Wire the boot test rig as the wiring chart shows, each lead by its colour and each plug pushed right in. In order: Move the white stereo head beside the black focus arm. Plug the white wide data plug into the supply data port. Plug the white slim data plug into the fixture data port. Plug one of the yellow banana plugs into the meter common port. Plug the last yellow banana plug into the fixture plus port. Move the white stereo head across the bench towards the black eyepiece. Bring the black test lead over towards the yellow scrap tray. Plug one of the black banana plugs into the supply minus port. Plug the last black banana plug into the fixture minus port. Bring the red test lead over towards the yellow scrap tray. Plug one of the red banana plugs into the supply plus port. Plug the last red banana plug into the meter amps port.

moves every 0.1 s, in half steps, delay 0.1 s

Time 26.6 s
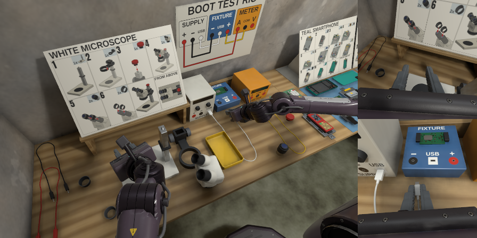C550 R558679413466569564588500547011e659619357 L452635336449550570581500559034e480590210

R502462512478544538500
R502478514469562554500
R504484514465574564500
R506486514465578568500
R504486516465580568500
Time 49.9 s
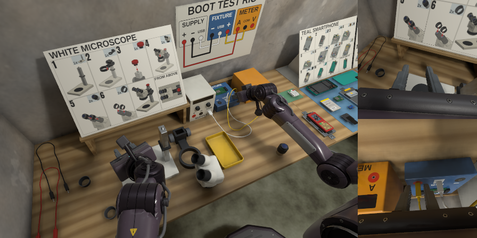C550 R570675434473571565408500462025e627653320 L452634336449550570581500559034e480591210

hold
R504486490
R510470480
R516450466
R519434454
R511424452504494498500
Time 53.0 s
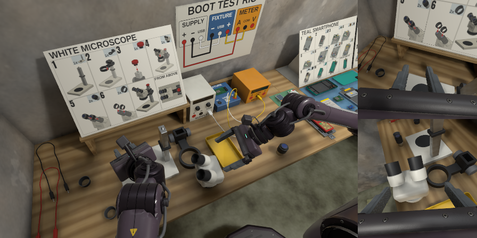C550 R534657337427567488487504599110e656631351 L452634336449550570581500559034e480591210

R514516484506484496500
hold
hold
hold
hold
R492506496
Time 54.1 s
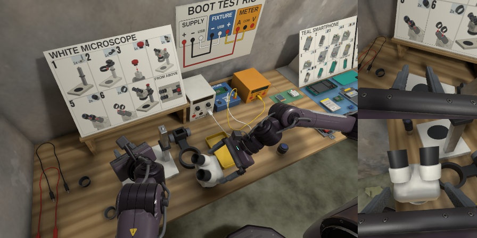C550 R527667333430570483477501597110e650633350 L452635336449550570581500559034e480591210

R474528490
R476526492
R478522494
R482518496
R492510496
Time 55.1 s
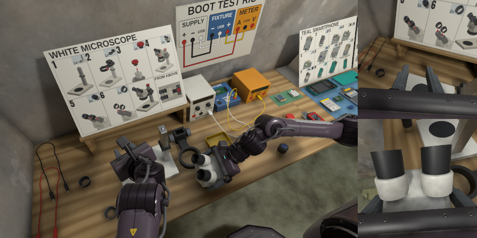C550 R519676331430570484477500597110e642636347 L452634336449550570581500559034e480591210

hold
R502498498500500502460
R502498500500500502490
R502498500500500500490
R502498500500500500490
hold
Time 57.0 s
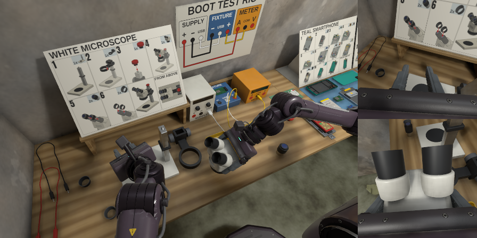C550 R533661339431570480472500596098e653629352 L452635336449550570581500559034e480591210

R601494563502488502500
R603496563500488502500
R603494563500488500500
R601494565500488500500
R597496565500488502500
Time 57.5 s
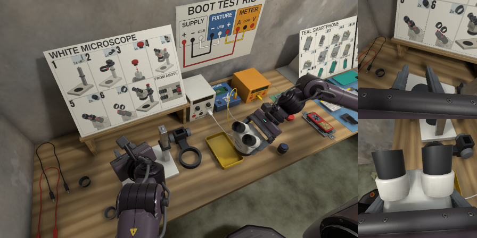C550 R561661357435570472460500592098e675622351 L452635336449550570581500559034e480591210

R593498565500488502500e538458500
R581502565500490500500e526446508
R567506563502490500500e510446516
R555512561502490500500e496454518
R547516557500492500500e486462518
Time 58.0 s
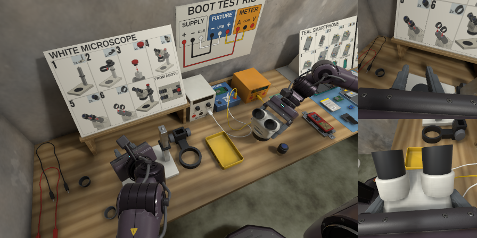C550 R583663374438570464450500587098e684610352 L452635336449550570581500559034e480591210

R533524540e484474516
R518532520e486488512
R508530504e490498506
R504522498e490504506
R502510498e492504504
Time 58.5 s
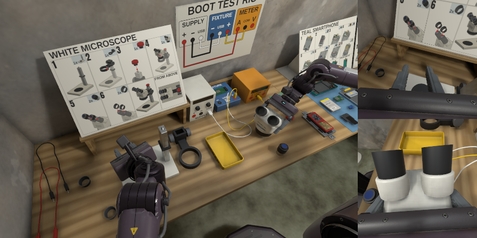C550 R590672383439570462447500585098e682605355 L452635336449550570581500559034e480591210

R502500498e494502504
Re496498502
hold
hold
hold
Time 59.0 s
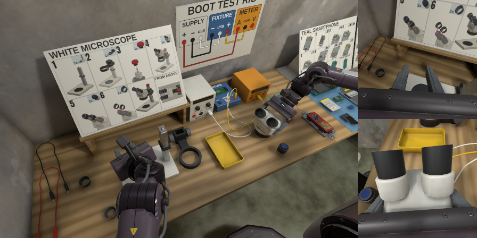C550 R590674383439570462447500585098e682606355 L452634336449550570581500559034e480591210

R502494498
R502498498
R502502498
R504504498
R504502498
R502500498
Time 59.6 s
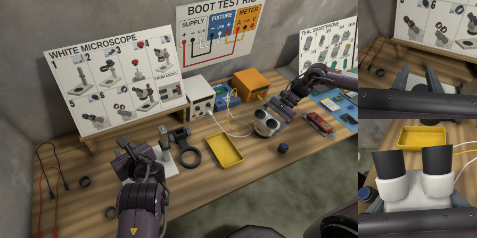C550 R590676383439570462447500585098e681606355 L452635336449550570581500559034e480591210

R502498498
R502500498
hold
R502494500
hold
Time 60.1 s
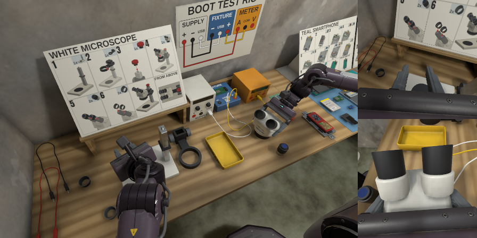C550 R590676383439570462447500585098e681606355 L452634336449550570581500559034e480591210

hold
hold
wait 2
R502498496500500502514
hold
hold
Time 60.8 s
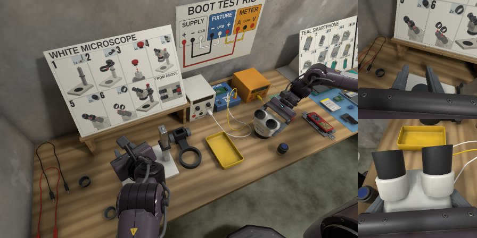C550 R590676383439570463447500585098e681606355 L452634336449550570581500559034e480591210

hold
hold
hold
R504500500500500500500
R512490504
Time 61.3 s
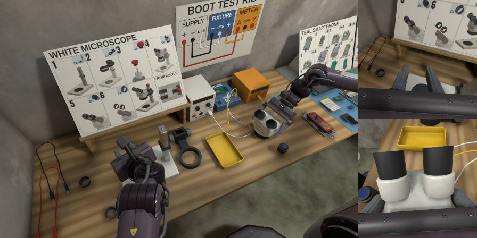C550 R590676383439570462447500585110e681606355 L452634336449550570581500559034e480591210

R522474510
R534456518e510466504
R546444525e514446504
R550436525e514446504
R550434517500500502460e518450496
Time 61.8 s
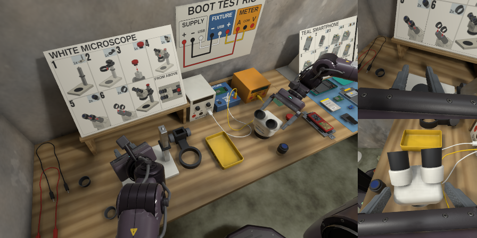C550 R598666388439570462447500585110e684599355 L452634336449550570581500559034e480591210

R550432501496504508500e538454480 Le498502506
R550428481492508516460e559472461
R551424459488510522500e575490447
R549420445486512526500
R549424443486512528460
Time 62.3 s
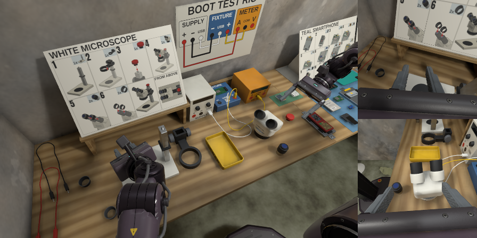C550 R612646384428559463453499588092e699590345 L452634336449550570581500559034e480591210

R545428447486510526460
R535444458488508520464
R520466474492506512500
R508484488496502506500
R502494496
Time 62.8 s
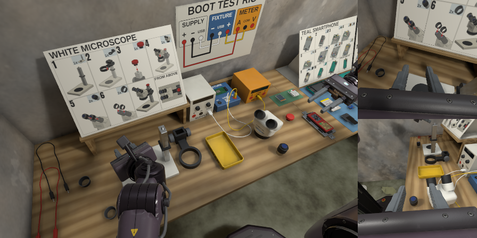C550 R621631373416541465461500592040e714589327 L452634336449550570581500559034e480591210

hold
hold
hold
hold
hold
hold
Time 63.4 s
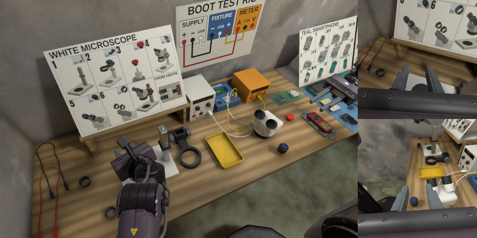C550 R621631373416541464461500592035e714589326 L452634336449550570581500559034e480591210

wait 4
B500503500
B502513500
R498498496 B503526500
B505539500
B506549501
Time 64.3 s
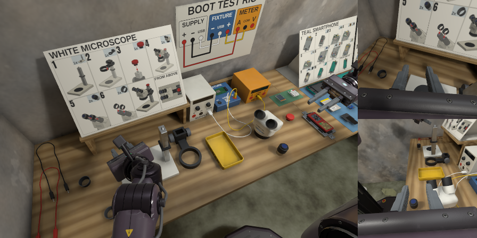C550 R617632372416540464461500592035e709589325 L448634335449550570581501559034e474591209

B506555501
B506557501
R504500498 B507555500
B506550500
B505541500
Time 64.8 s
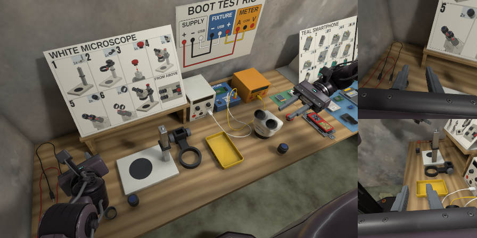C550 R586631364416541464461500592035e680589318 L417635326449550570581500559034e446591201

B504530501
B502517501
hold
hold
hold
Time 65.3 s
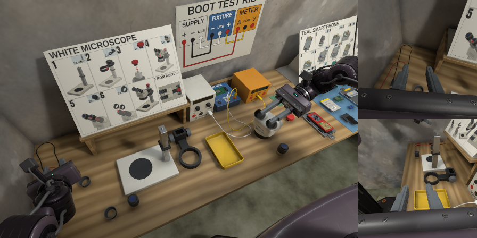C550 R572631360416541464460500592035e667589314 L403635323449550570581500559034e432591197

hold
hold
hold
hold
hold
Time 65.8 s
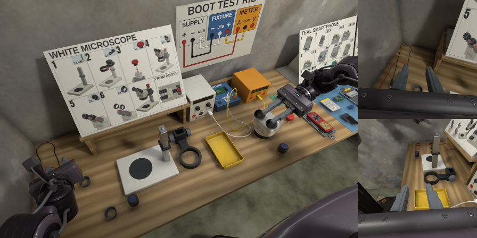C550 R573631361416541464460500592035e667589314 L404635323449550570581500559034e433591197

hold
L492508506500500500503
L480522516500500500494
L464540530498502498500
L449554539496502498488
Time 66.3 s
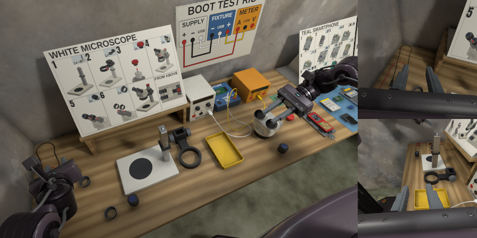C550 R573631360416541464461500592035e667589314 L402637325449550570581500559034e431590199

L441562547496502498500
L439564549498502498495
L439564549498504498500
L441566547498504498500
L441566549498502498500
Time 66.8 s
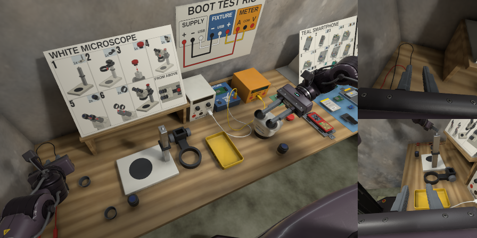C550 R573631361416541464460500592035e667589314 L386654338452554569582500557021e424590217

L439566549496502498500
L441562547496502498500e495516596
L447556543498502498500
L460540533
L476526518
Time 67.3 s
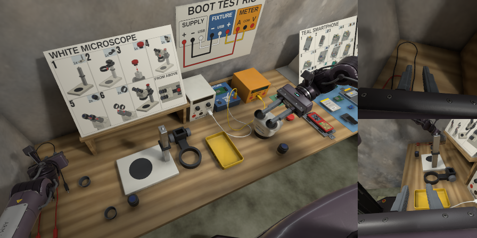C550 R573631361416541464461500592035e667589314 L370672352455557569583500555021e422595240

L490508506500500500500
L498500500
hold
hold
hold
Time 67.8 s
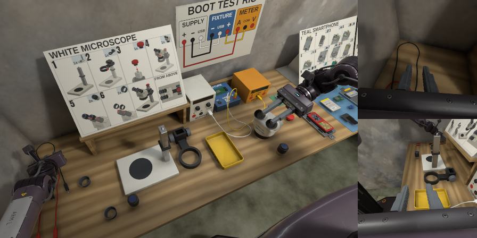C550 R573631361416541464460500592035e667589314 L367676355455557569584500555021e423597246

hold
hold
L502496496
hold
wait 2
L496506508500498500503
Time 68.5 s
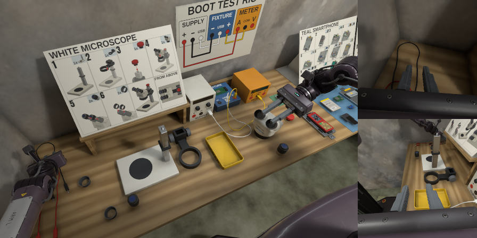C550 R573631361416541464460500592035e667589314 L367675355455557569584500555021e423597246

L490516518500496500500
L484528528500494498500
L478534534500492498495
L484532528500494500500
L490526516
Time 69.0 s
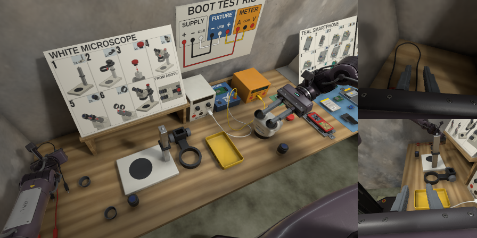C550 R573631361416541464461500592035e667589314 L363681361453558567581499558024e426602256

L494520506500498500505
L498518502
hold
L502502498
hold
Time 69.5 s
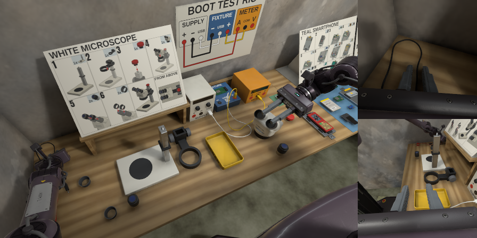C550 R573631361416541464460500592035e667589314 L361687363452558566580499560019e429607262

L502498498500500502481
hold
hold
hold
hold
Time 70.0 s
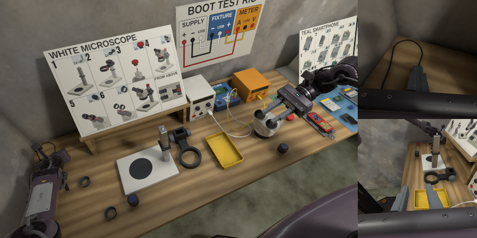C550 R573631361416541464460500592035e667589314 L361687364451557566580500560000e429607262

hold
L500498498500500498518
hold
L502498498500500500500
hold
hold
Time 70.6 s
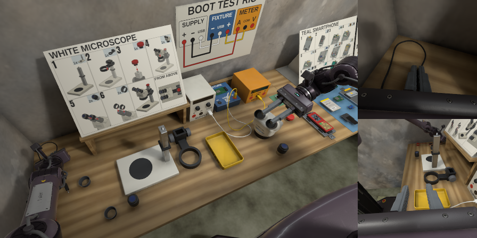C550 R573631361416541464460500592035e667589314 L361687364451558566580500560010e429607263

hold
hold
L500500498
L500502498
L500504498
L500506498
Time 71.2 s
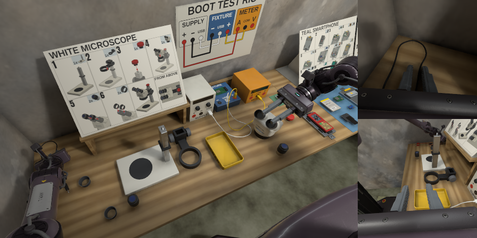C550 R573631360416541464460500592035e667589314 L361687364451558566580500560018e429607263

L500500498
hold
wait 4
L500500498500500500482
hold
hold
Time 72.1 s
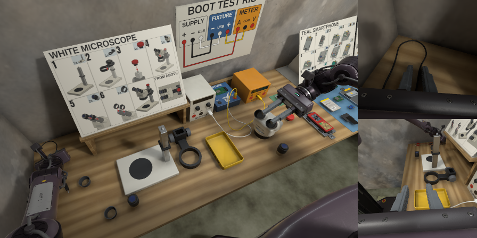C550 R573631361416541464460500592035e667589314 L361687364451558566580500560018e429607263

hold
hold
L502500498
hold
hold
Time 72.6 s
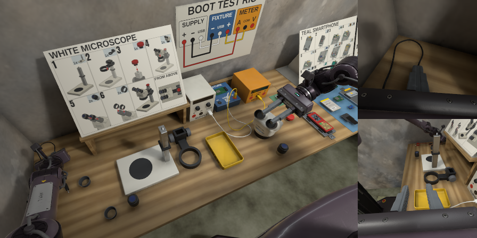C550 R573631361416541464460500592035e667589314 L361687363451558565580500560000e429607263

L502488498
L502472498
L502446494
L508424488502502500500
L518406476504506502500
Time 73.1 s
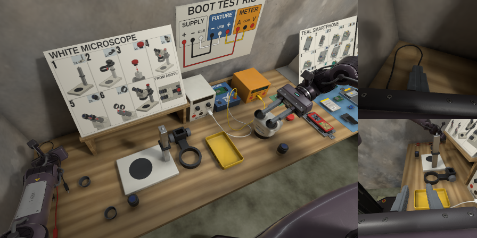C550 R573631361416541464460500592035e667589314 L361680363451558566580500560000e427603260

L526400466504510504500
L528408464504512502500
L526422470504510502500
L518446478504506502500
L510468488502504502500
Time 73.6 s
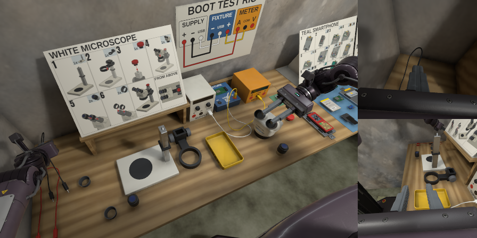C550 R573631360416541464460500592035e667589314 L368656355455554572585500553000e422592239

L506486494
hold
L502498498
hold
hold
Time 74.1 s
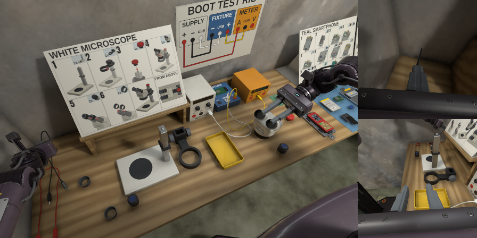C550 R573631361416541464460500592035e667589314 L369654354456553572585500552000e422591235

hold
hold
L502488494502502500500
L506474490
L512450482504504502500
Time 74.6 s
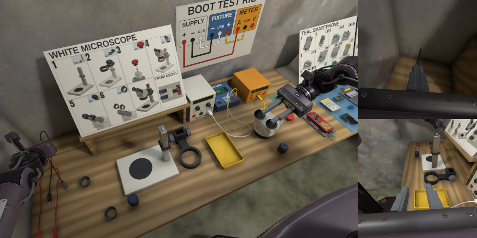C550 R573631361416541464460500592035e667589314 L369652354457553573586500551000e422591234

L518428476506508502500
L522406468506510502500
L528392466508512504500
L530384462510512504500
L531382460508512504500
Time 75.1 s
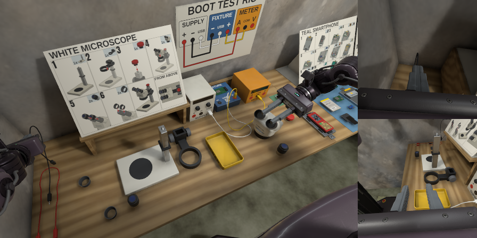C550 R573631360416541464460500592035e667589314 L375629346461547579590499544000e423588220

L534384462508514504500
L540386463510518504500
L548386463512530502500
L558386463512542500500e510508478
L564388463512546498500e506510490
